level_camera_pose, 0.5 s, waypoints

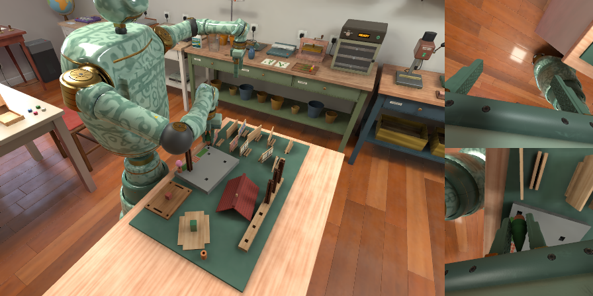R -56 638 822, 0 100 0, 100 0 -9, 24. L 89 517 1268, 0 100 0, -26 0 -97, 110. Base. Camera 710, 0 64 77, 100 -1 0
R486660455500600500600500491024 L522629567500600500474500403110 B500500500

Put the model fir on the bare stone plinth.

R486662455498600499600501491000
